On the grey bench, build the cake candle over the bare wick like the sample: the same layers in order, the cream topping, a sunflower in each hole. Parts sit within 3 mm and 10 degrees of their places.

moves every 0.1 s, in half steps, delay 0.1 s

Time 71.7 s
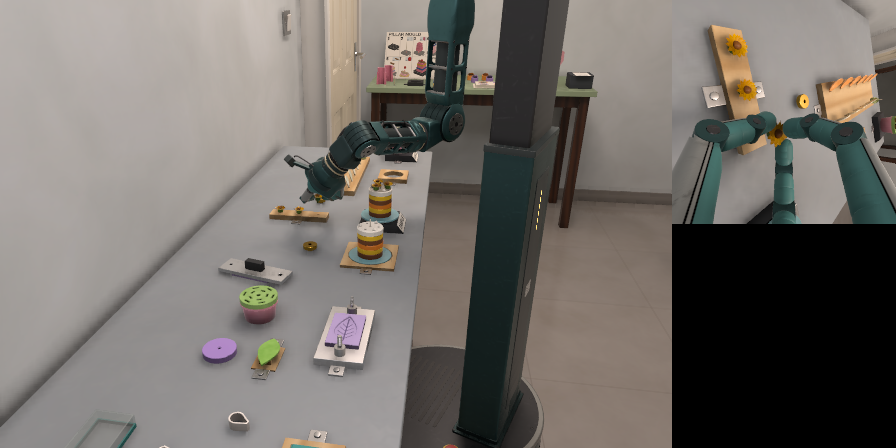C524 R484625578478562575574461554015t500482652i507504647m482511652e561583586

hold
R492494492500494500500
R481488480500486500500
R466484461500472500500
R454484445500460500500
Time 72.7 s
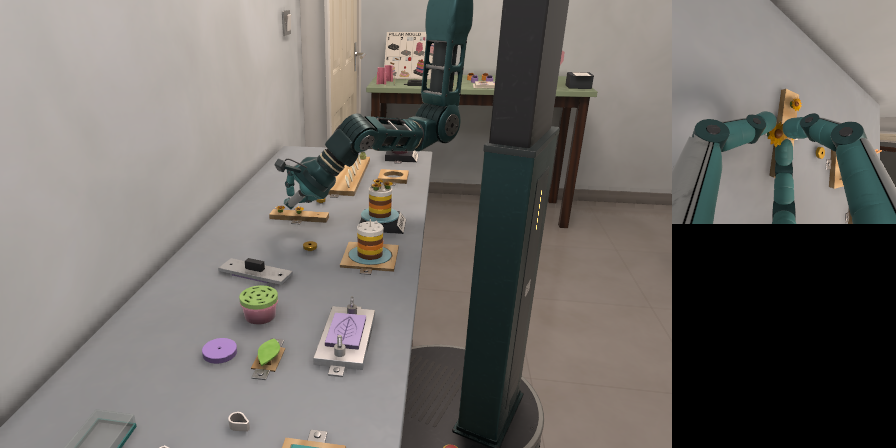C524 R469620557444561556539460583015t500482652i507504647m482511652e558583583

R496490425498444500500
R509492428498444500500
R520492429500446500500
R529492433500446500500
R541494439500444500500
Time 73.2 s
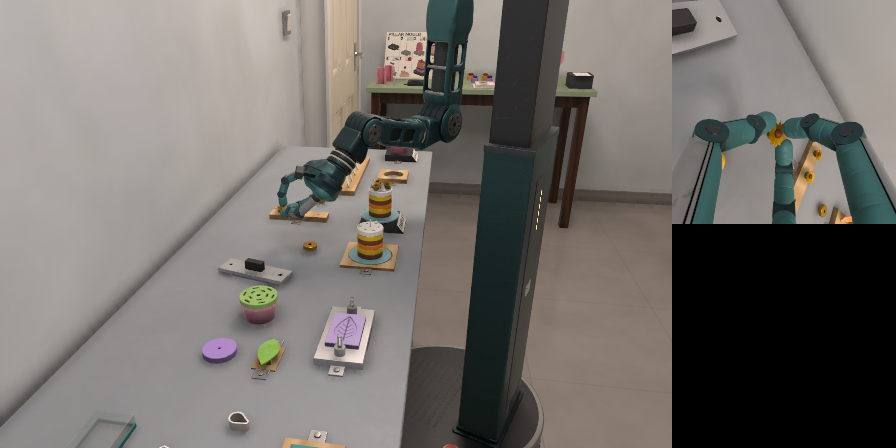C524 R469617535424561521493460592015t500482652i507504647m482511652e559583584

R553494446500444500500
R562492452500444500500
R573494460500446500500
R582494466500446500500
R588494474500446500500
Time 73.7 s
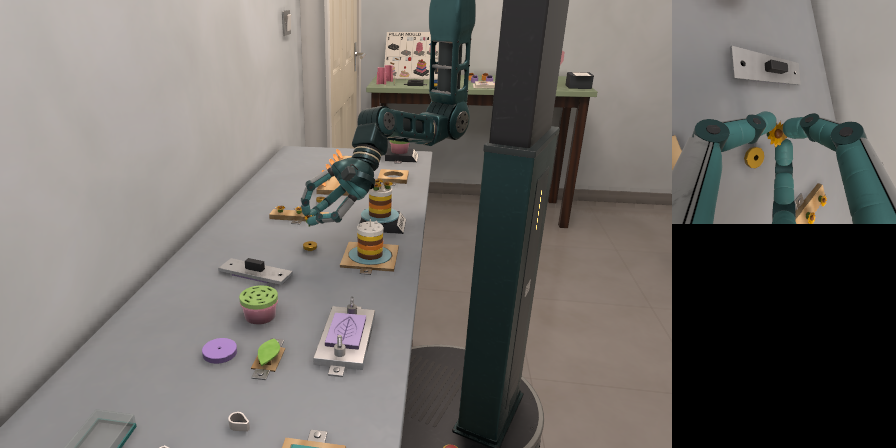C524 R484616519424561480448460576015t500482652i507504647m482511652e566582590

R591494484500448500500
R583496492500456500500
R569498498500466500500
R548498501500476498500
R527498502500484498500
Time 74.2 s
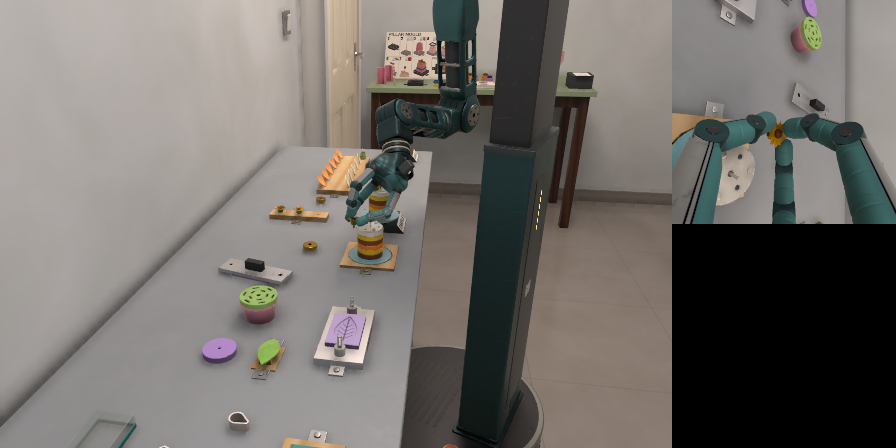C524 R507614514439561450422460547015t500482652i507504647m482511652e574580599

R513500501
hold
hold
hold
R499504513
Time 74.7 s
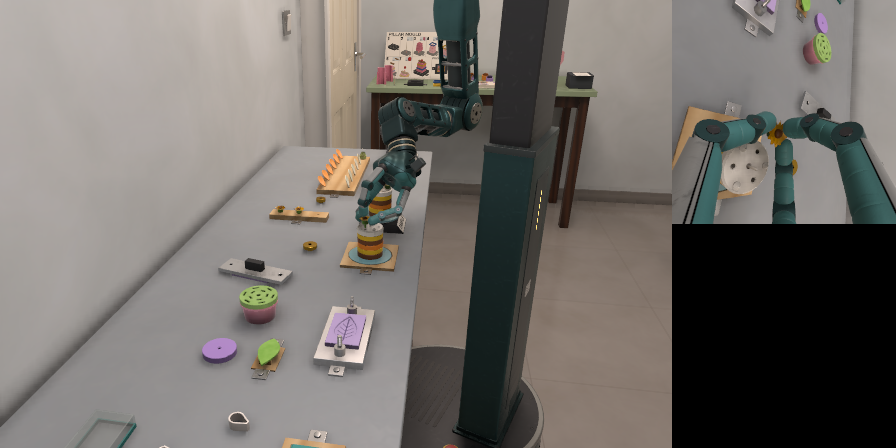C524 R512614515443561445418461542015t500482652i507504647m482511652e575580601

R499506523
R500506527t500507497m512494494
R500506525502500500500
R499508515
R499512504
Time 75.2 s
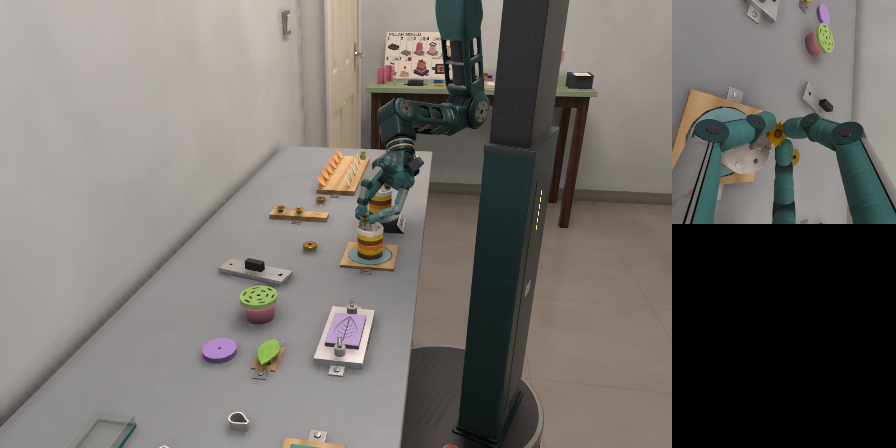C524 R511616520443562446418461541015t500482652i507504647m482510652e579579601

R500512500
R500510500
R500508500
R500508500
hold
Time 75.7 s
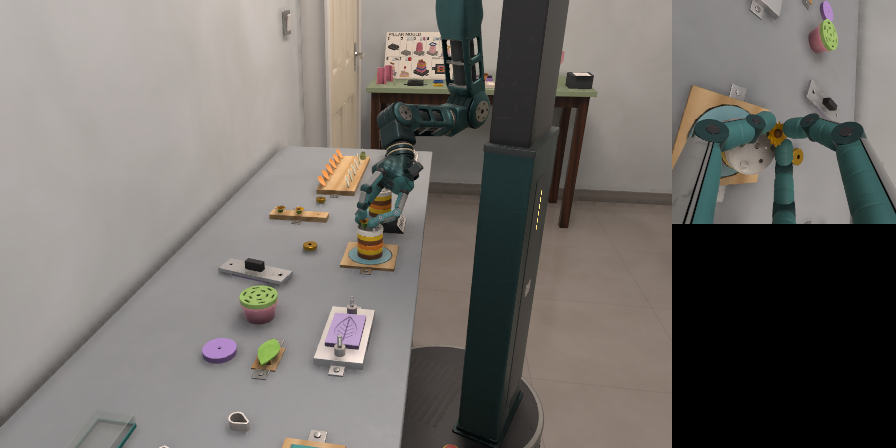C524 R511618520443562446418461541015t500482652i507504647m482510652e580579602

hold
hold
Rt500504498m506497498
R500498500t500501500m500500501
Rt500499500i501501500m499501500
Rt500499500i502501500m499501499
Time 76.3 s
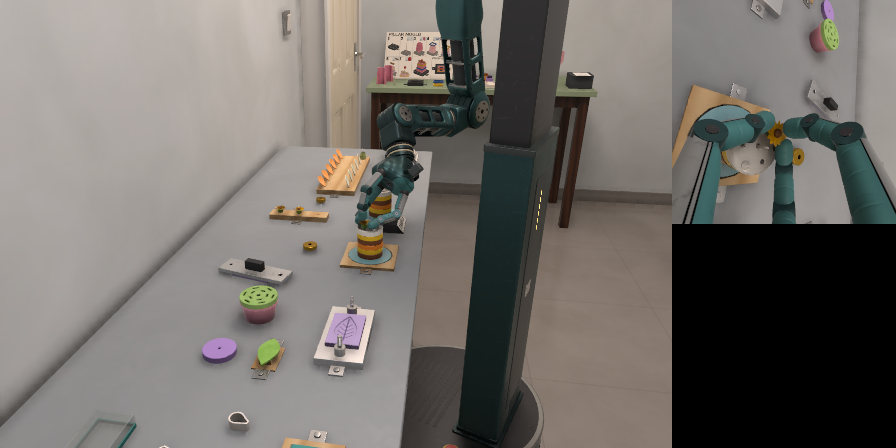C524 R511619520443562446418461541016t500481653i507504647m481511653e580579602

Rt500498499i503502500m499501499
Rt500498500m498501500
Rt500495500i508504503m496503501
Ri509505504m495503500
Ri509505504m494503501
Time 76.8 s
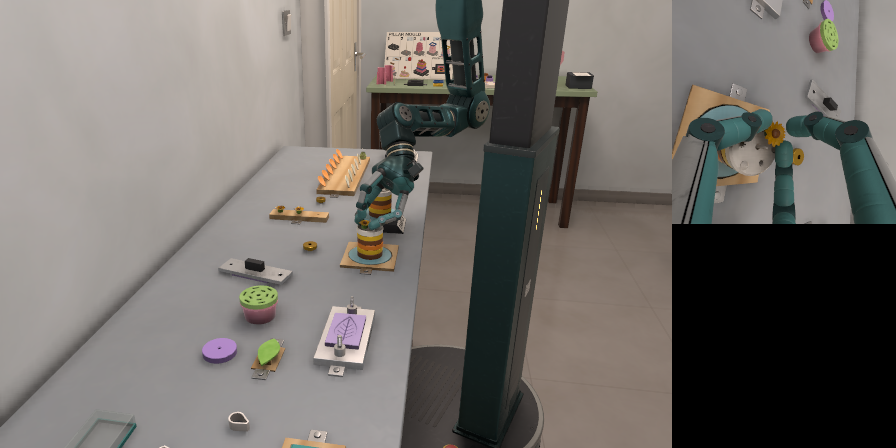C524 R511618520443562446418461541023t500477653i511506648m479512652e580579602

Ri506504503
R500496502t500497500i507504502m492505501
R500484502t500491500i510506501m487508500
R496470501500502500500t500486500i514508501m484509500
R485452506500506500500t500488500i512507500m491505500
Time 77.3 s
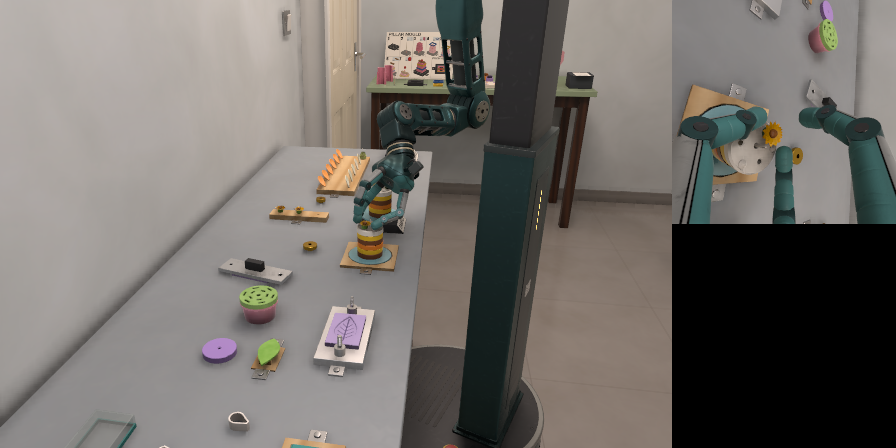C524 R511617521443562446418461541044t500471653i524514652m470517653e580579602

R467448518500510500500m498501500
R433464539500520502500m502499500
R405484560498530500500
R400498578498532500500
R405508591500532500500
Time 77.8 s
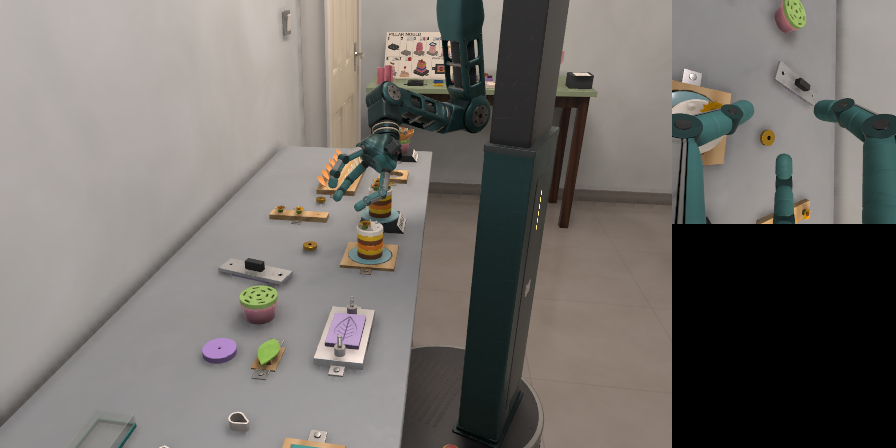C524 R498607529436562455425461553066t500459653i535520653m463521653e578580594

R413514599502532501500
R422520603502530501500
R431526607500528500500
R439530612500528500500
R444538610500528500500
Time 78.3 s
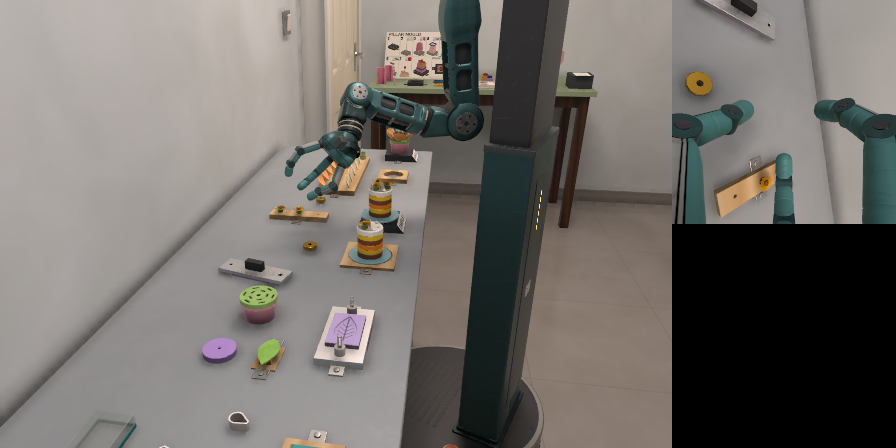C524 R475611556426561474442461572066t500459653i536521653m464521653e572582585

R451544602502524501500
R456548583502518501500
R466546556502514500500
R476538528
R486524510
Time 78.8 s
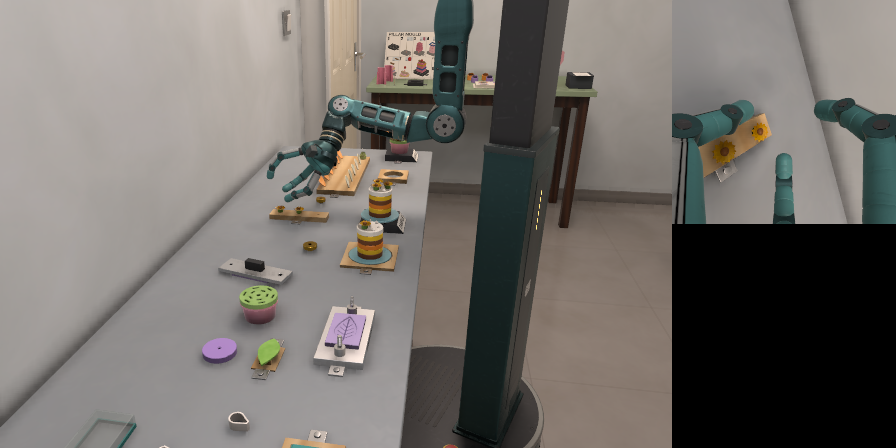C524 R462623581422561488457461581066t500459653i536521653m464521653e563583584

R494512501500502500500
hold
hold
hold
R500516498t500505500i497498500m504498500
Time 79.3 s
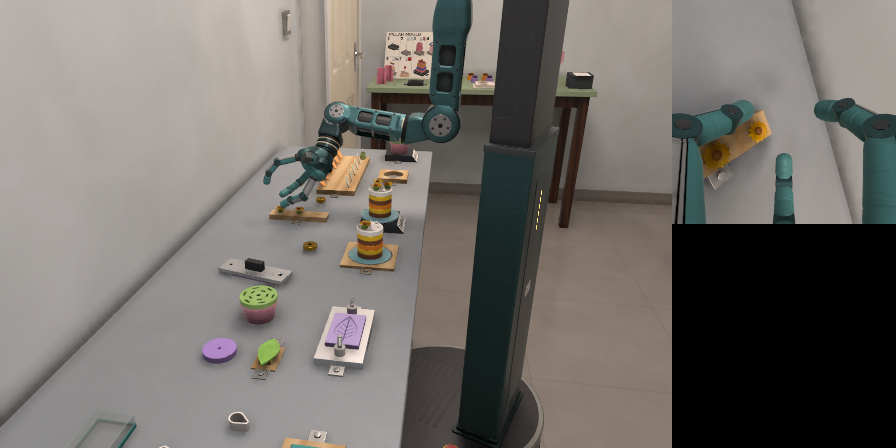C524 R460626582422561490459461582066t500459653i536521653m464521653e561583585

R500530498t500510500i492495500m508495500
R500532498t500513500i490494500m511494500
R500524498502498500500t500513500i489494500m511494500
R500518500t500513500i489494500m511494500
R500512500t500506500i489494500m511494500
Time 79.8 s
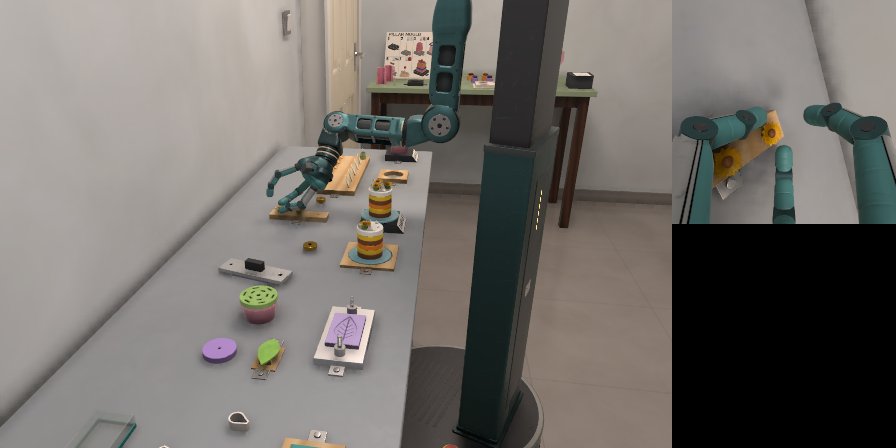C524 R460633582422561490458460581039t500474653i525514653m475514653e561583585

R500508500t500506500i495497500m505497500
R500506500i495497500m505497500
R500504500t500504498i497498498m504498498
Rt500506497i493496496m508495496
Rt500508496i492495495m511494494
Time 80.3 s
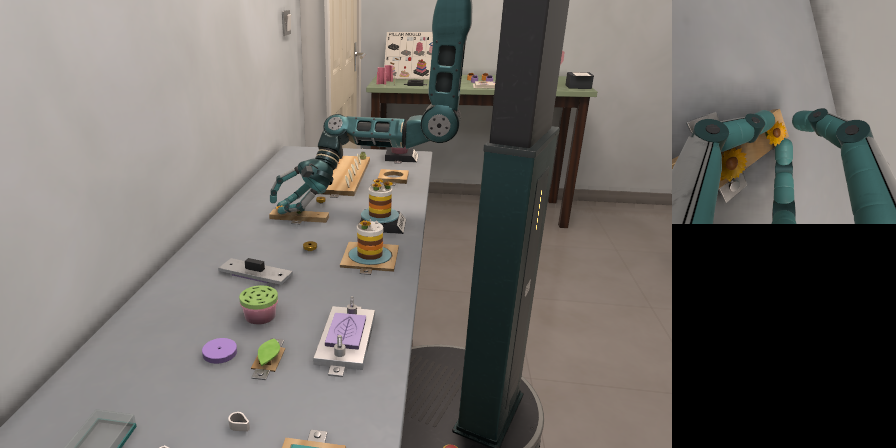C524 R460634582422561490458460581022t500481653i515509652m482511653e560583585

Rt500508496m511494494
R500494500t500509497i495497498m511493495
R501482498t500509496
R510468491500496500500
R523460478500488500500
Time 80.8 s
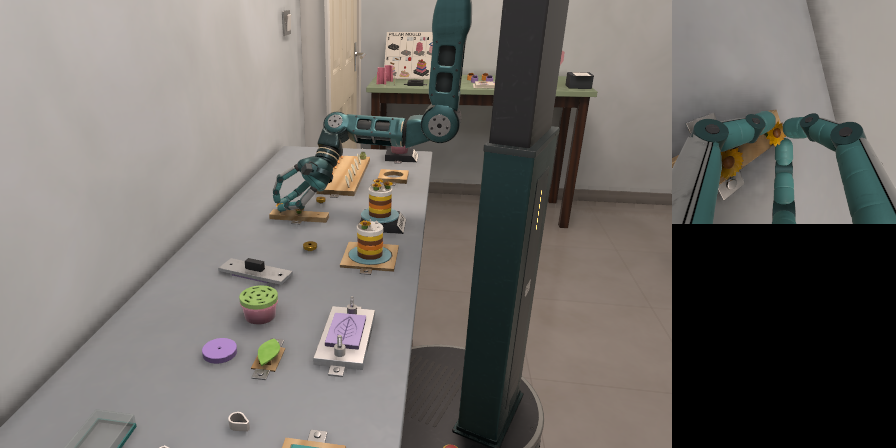C524 R460632582422562489457460581015t500482652i507504647m482510652e561583585

R546456454500472500500t500506498i503502502m508495497
R571458429500458498500t500505498i505503502m507496497
R585462416500452500500t500504499i505503502
R587468409498448500500t500505498i502501501m508496496
R587472409498448500500t500506498i499500500m509495496
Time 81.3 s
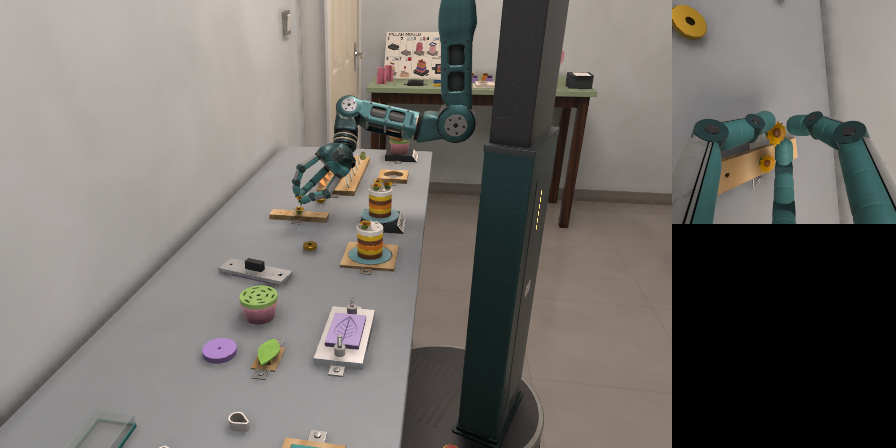C524 R477621564430562465433460563019t500481653i511506649m482510653e569582583

R584476414500450500500t500508497i498499499m510495496
R574480424500456498500t500509496i497498498m510494495
R559484438498462499500t500509496i496498498m512494495
R539490458498474500500
R523494476500484500500t500507497i500500501m510495495
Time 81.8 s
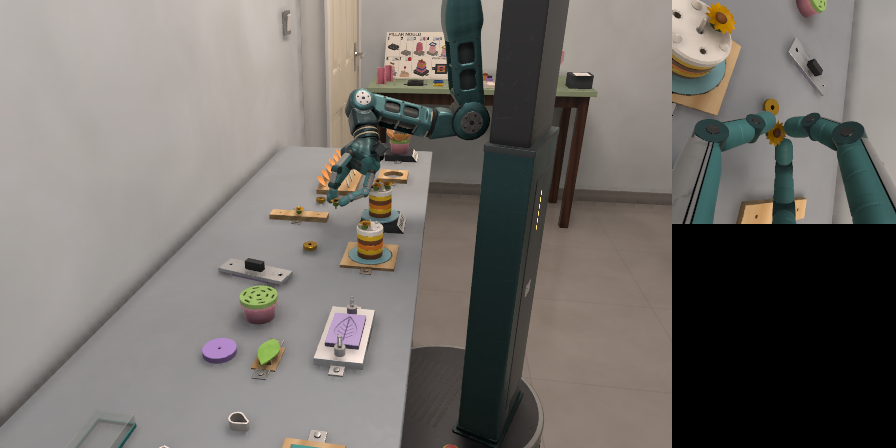C524 R497615544449562440414461532015t500482652i508504648m482510652e576581585

R512498489t500504498i504502502m507497497
Ri505503503m505497498
R500500500498500500500
hold
Ri501501500
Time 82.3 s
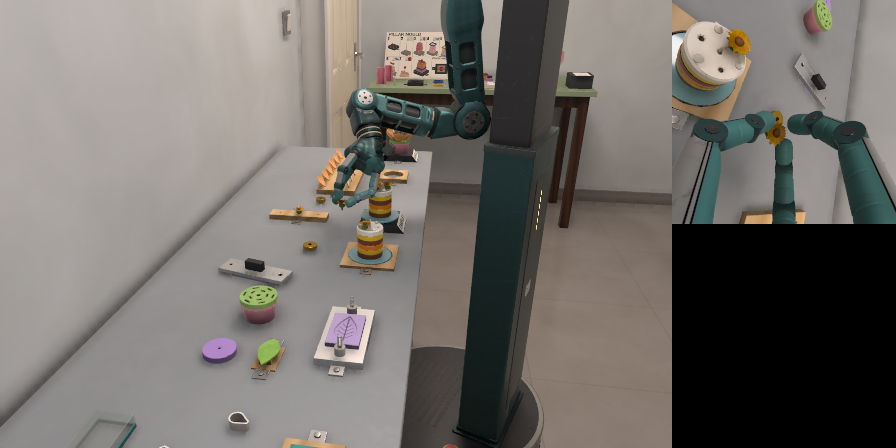C524 R500615541452562438413460528019t500481652i512507650m482511653e577581586

hold
R498490500e498490500
R500474500e498474500
R500458500e498462500
R500452500e498458500
